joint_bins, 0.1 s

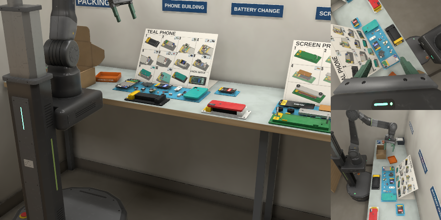R joints -8 20 86 -24 87 -50, 471 -94 354, -14 -43 -89, -89 45 -7, 83. Torso joints 459. Camera -1311 -1083 646, 85 37 -36, 40 -92 0

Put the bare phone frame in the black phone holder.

139 127 128 150 120 137 192 128
